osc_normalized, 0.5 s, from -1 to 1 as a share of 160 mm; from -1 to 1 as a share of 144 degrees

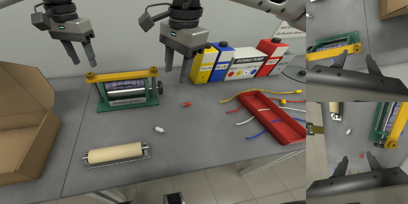R 412 -118 208, 0 0 -100, 91 41 0, 56. L 527 164 204, 0 0 -100, 39 92 0, 56. Base. Head -8 46. Camera 120 -11 402, 69 -10 -72, -14 -99 0

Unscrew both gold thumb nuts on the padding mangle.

[0.412, 0.156, -0.015, 0.000, 0.001, -0.168, -0.02, 0.000, 0.000, 0.000, 0.000, 0.000, 0.000, -0.02, 0.000, 0.000, 0.000, 0.000, 0.000]
